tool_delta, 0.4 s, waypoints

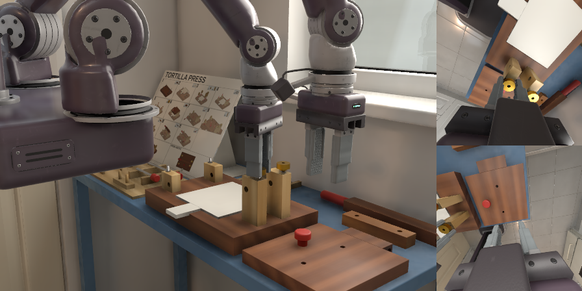R 167 221 731, -1 100 0, 59 0 -81, 40. L 74 259 876, 0 100 1, 54 -1 84, 26. Base. Camera 409, 0 24 97, 100 1 0

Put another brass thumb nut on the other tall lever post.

R500500500 L501499501500500500511
